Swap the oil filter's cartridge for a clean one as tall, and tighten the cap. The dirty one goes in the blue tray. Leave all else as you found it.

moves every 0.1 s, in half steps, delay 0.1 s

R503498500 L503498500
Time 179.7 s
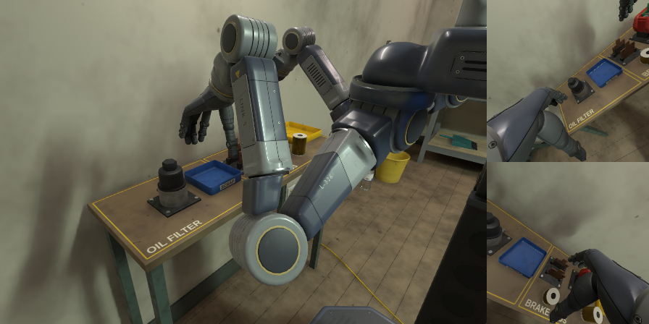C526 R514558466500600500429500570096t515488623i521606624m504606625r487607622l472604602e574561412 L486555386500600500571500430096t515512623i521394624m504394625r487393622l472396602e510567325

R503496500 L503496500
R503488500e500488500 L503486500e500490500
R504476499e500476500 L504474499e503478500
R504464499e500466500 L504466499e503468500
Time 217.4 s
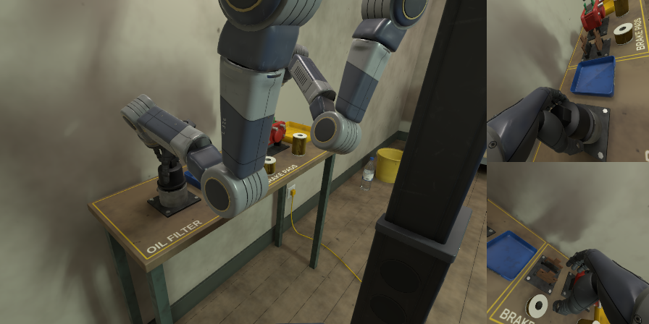C526 R513569484500600500426500567074t515502625i521591626m504591625r488592622l473590609e556556406 L447595430499600500478499402080t515501624i521405625m504405626r488406621l472404607e494559356

L500498497500610500500
L500498497499610498500t500494500i500505500m500505500r500505500l501512503
L499498498499608498500
L499496498500590500500t500494500m500505500r500505500l500511502
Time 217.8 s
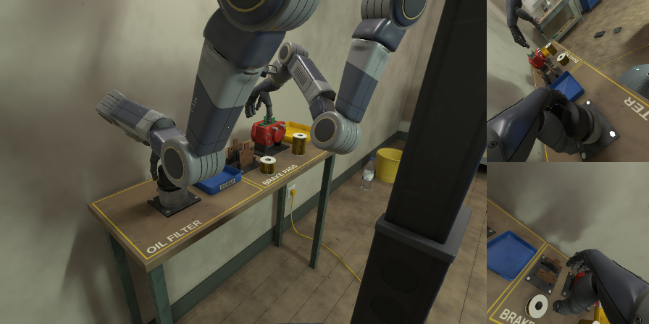C526 R513569484500600500426500567074t515502625i521591626m504591625r488592622l473590609e557556406 L446595429500600500413500451073t515497624i521409625m504409626r488409621l473413609e474549367

L502498499500548500500t500495500i500505500m500505500r500505500l500506500
L503498497t500495500i501500500m500500499r500505500l500504500
Lt500495500i500499500m500499500r500505500l500504500
Li500502500m500501500l500495500
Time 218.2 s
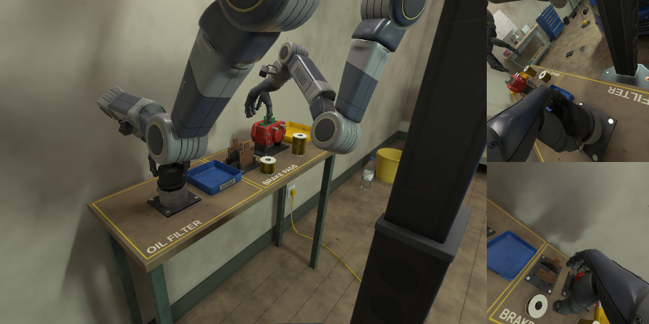C526 R513569484500600500426500567074t515502625i521591626m504591625r488592622l473590609e557556406 L446594430500600500404500471068t515493624i521410625m504410625r488414621l473419609e470545370

Lt501484499i499510500m500506500
L503500500500496500500t502473497i500516500m500510499
L503500500501462502500t502468495i500518500m501511499
L504500502501420502500t502467494i499519499m501512499r500501500
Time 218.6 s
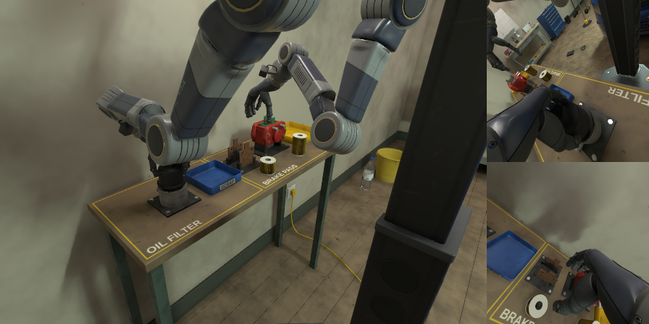C526 R513569484500600500426500567074t515502625i521591626m504591625r488592622l473590609e557556406 L446594429500600500409500460064t515490624i522411625m504410625r488416621l473414609e473548368

L506498500500398500500r500502500l500502500
L506498500500390500500
L504498502501390502500r500504500
L503496503501392502500
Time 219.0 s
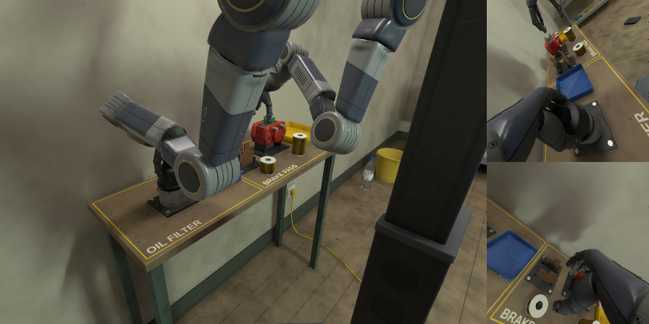C526 R513569484500600500426500567074t515502625i521591626m504591625r488592622l473590609e556556406 L446594429500600499457500410064t515490625i522412626m504411625r488417621l473416609e486556360

L503496503500392500500
L501496504500394500500
L500494503501402502500
L500494503501408502500
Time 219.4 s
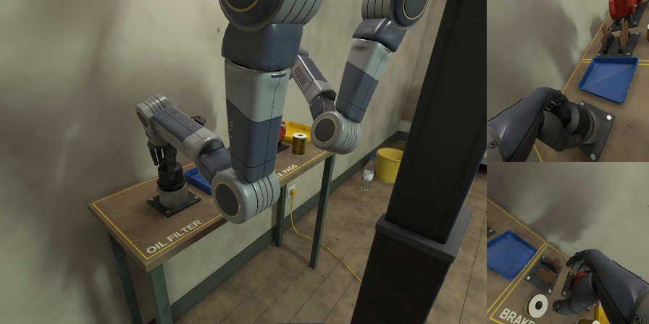C526 R513569484500600500426500567074t515502625i521591626m504591625r488592622l473590609e556556406 L447594430500600499543499410063t516490625i522412626m504411626r487418622l473416609e505561349

L498494501501412502500
L498494501501412502500
L498494501501408502500
L497496500500402500500
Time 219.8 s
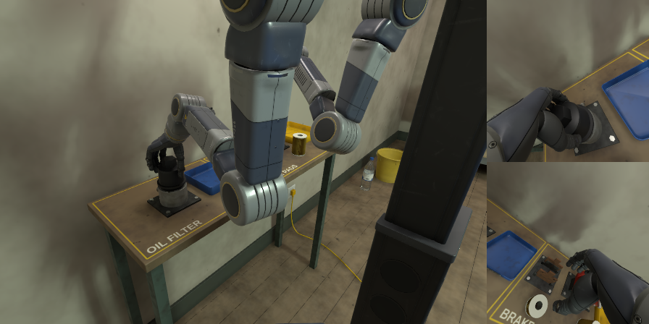C526 R513569484500600500426500567074t515502625i521591626m504591625r488592622l473590609e556556406 L447594431500600500591500458063t516490625i521412626m504411626r487418622l473416609e505561350

L496494501500394500500e474486575
L496494498498390501500
L496494498498390501500
L496492498498390501500
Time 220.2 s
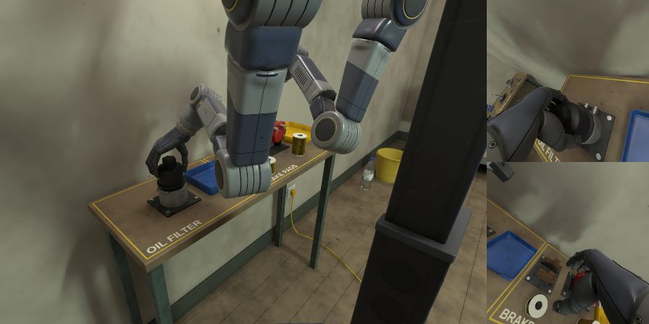C526 R513569484500600500426500567074t515502625i521591626m504591625r488592622l473590609e557556406 L446594431500600500593500537063t515491625i521412626m504411626r487418622l473416609e499557368

L496492495500390500500
L498492494500390500500t501467493m500511498r501504500
L500496494499394498500
L502494496499428498500
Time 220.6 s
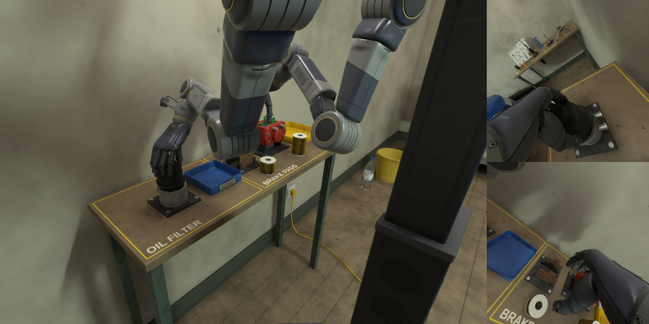C526 R513569484500600500426500567074t515502625i521591626m504591625r488592622l473590609e557556406 L445593431499600500535500594063t515490624i521412626m504411625r487418622l473416609e494545389

L503496497
L502498496500496500500
hold
hold
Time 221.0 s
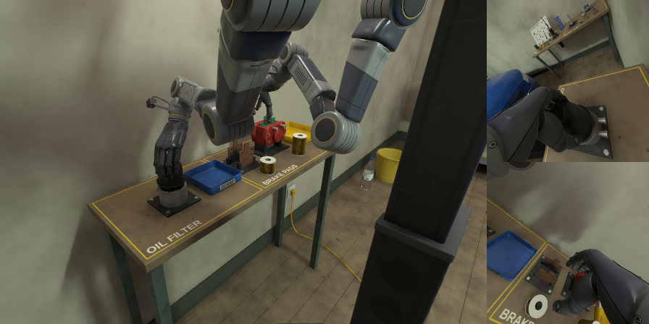C526 R513569484500600500426500567074t515502625i521591626m504591625r488592622l473590609e557556406 L446593431500600500524500597063t515490624i521412626m504411625r487418622l473416609e493543391

L502484499500504500500e507498505
L500468500500510500500e525498510
L502460499500532500500e531512497
L503454497500558500500
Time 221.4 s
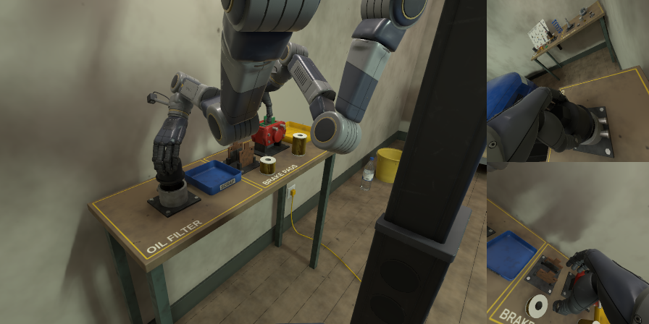C526 R513569484500600500426500567074t515502625i521591626m504591625r488592622l473590609e557556406 L445588431500600500530500595063t515490624i521412626m504411625r487418622l473416609e496543392

L502448496500578500500
L502446496500588500500
R485502486501498502500 L496450493500592500500
R466506469501496502500 L488458486500594500500
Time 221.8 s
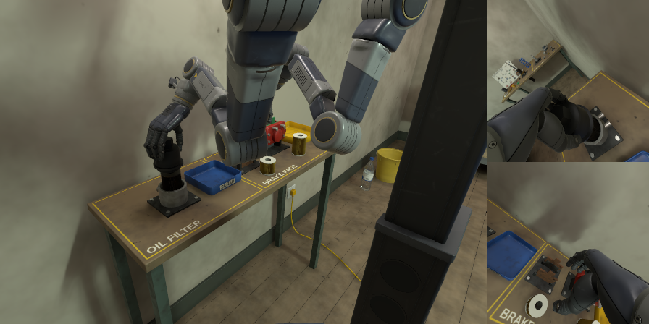C526 R512569483500600500425500567074t515502625i521591626m504591625r488592622l473590609e557556406 L445576430500600500585500553063t515490624i521412626m504411625r487418622l473416609e500553378

R447508453500492500500 L477472473498594501500
R432510442500488500500e499492477 L463488460498592501500
R424512436500488500500e494490474 L455496454500592500500
R423512434500488500500e492490475 L453498451500594500500
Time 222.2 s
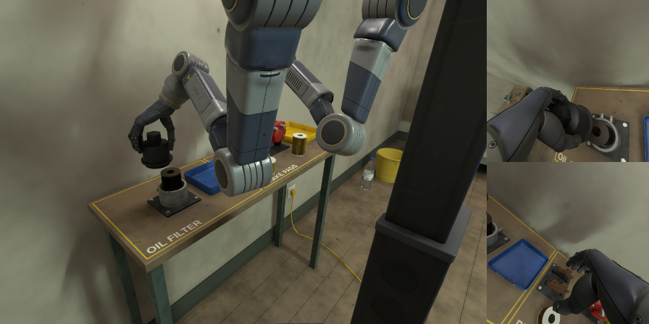C526 R498571472500600500421500561074t515502625i521591626m504591625r488592622l473590609e558555401 L438573423500600500599500484063t515490624i521412626m504411625r487418622l473416609e502559361

R424512436500488500500e489488478 L456498451500592500500
R425510437500488503500e485486479 L455498454500590500500
R430510439500488503500e482486479 L457502456500588500500
R430512439500488500500 L458506457501588502500
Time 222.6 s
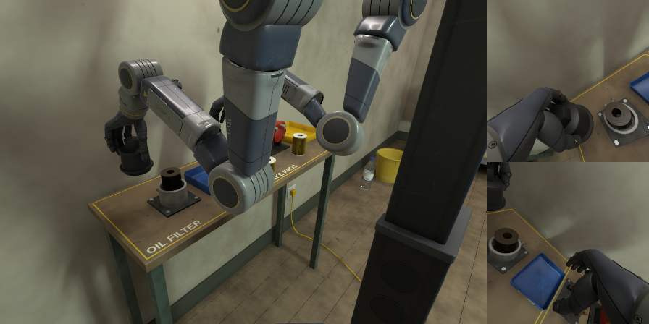C526 R482574459500600500416500554074t515502625i521591626m504591625r488592622l473590609e556553397 L428573414501600499572499430063t515490624i521412626m504411625r487418622l473416609e501560356

R427512439500488500500 L464530465501586502500
R425512437500488500500 L472562471501580502500
R425512437501488502500 L484586482501566502500
R425512437500488503500e467474483 L496596493500546503500
